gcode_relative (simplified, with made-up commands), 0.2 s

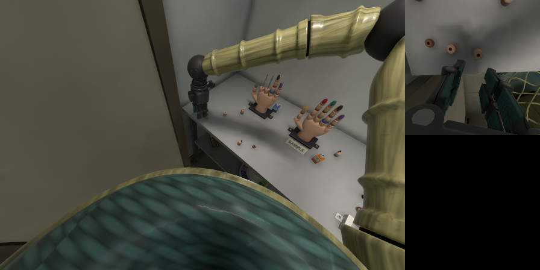R 572 246 829, 0 0 -100, -67 -74 0, 36. Camera 115 29 1367, 51 23 -83, 41 -91 0

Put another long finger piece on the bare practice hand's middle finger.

G91 G1 X1.4 Y-1.7 Z-2.0
